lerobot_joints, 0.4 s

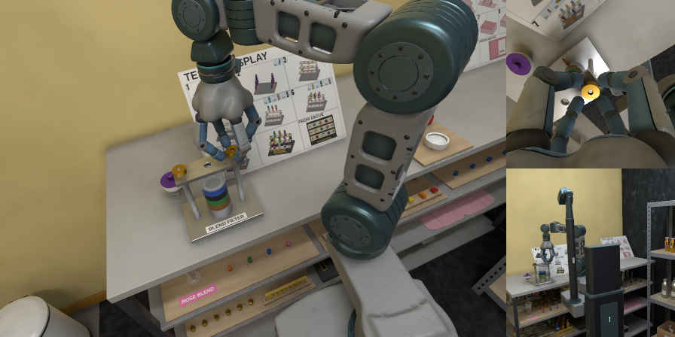R joints -1 -39 -9 101 -18 89 -141, 421 200 185, -1 0 -100, -94 -33 0, 37, tips 0 -28 157, 28 0 157, 0 28 157, -28 0 157. Torso joints 508. Base. Camera -35 208 553, 72 -7 -69, -20 -97 -11
{"j1.pos": -1.0, "j2.pos": -39.0, "j3.pos": -9.5, "j4.pos": 100.9, "j5.pos": -18.2, "j6.pos": 88.6, "j7.pos": -141.2, "grip.pos": 23, "thumb_x.pos": 0.0, "thumb_y.pos": -27.8, "thumb_z.pos": 157.2, "index_x.pos": 28.2, "index_y.pos": 0.0, "index_z.pos": 157.0, "middle_x.pos": 0.0, "middle_y.pos": 27.7, "middle_z.pos": 157.0, "ring_x.pos": -28.0, "ring_y.pos": 0.0, "ring_z.pos": 157.2, "t1.pos": 508.5, "forward.pos": 0.0, "left.pos": 0.0, "turn_left.pos": 0.0}

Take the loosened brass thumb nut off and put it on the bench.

{"j1.pos": -1.5, "j2.pos": -35.6, "j3.pos": -8.7, "j4.pos": 99.7, "j5.pos": -28.8, "j6.pos": 89.0, "j7.pos": -123.3, "grip.pos": 24, "thumb_x.pos": 0.0, "thumb_y.pos": -27.6, "thumb_z.pos": 157.3, "index_x.pos": 28.5, "index_y.pos": 0.0, "index_z.pos": 157.0, "middle_x.pos": 0.0, "middle_y.pos": 28.3, "middle_z.pos": 157.0, "ring_x.pos": -28.2, "ring_y.pos": 0.0, "ring_z.pos": 157.1, "t1.pos": 507.9, "forward.pos": 0.1, "left.pos": 0.0, "turn_left.pos": 0.0}
